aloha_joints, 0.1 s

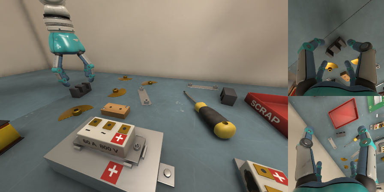R joints 118 81 -91 101 -60 98 134, 418 -328 271, 0 0 -100, 0 100 0, 126, tips 0 -73 123, 72 0 123, 0 72 123, -72 0 123. L joints 97 55 -94 96 -78 74 47, 488 208 59, 1 0 -100, 98 -19 1, 76, tips 0 45 123, 44 0 123, 0 -44 123, -44 0 123. Torso joints 436. Base. Head -2 28. Camera 168 -3 157, 88 -3 -47, -3 -100 0
[1.688, 0.957, -1.641, 1.683, -1.353, 1.288, 0.822, 0.60, 0.000, 0.045, 0.123, 0.044, 0.000, 0.123, 0.000, -0.044, 0.123, -0.044, 0.000, 0.123, 2.059, 1.408, -1.594, 1.756, -1.053, 1.713, 2.330, 1.00, 0.000, -0.073, 0.123, 0.072, 0.000, 0.123, 0.000, 0.072, 0.123, -0.072, 0.000, 0.123, 0.436, 0.000, 0.000, 0.000, -0.034, 0.490]

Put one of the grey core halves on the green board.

[1.687, 0.970, -1.642, 1.697, -1.353, 1.289, 0.820, 0.60, 0.000, 0.044, 0.123, 0.045, 0.000, 0.123, 0.000, -0.045, 0.123, -0.045, 0.000, 0.123, 2.059, 1.408, -1.594, 1.756, -1.053, 1.713, 2.331, 1.00, 0.000, -0.073, 0.123, 0.072, 0.000, 0.123, 0.000, 0.072, 0.123, -0.072, 0.000, 0.123, 0.436, 0.000, 0.000, 0.000, -0.036, 0.490]
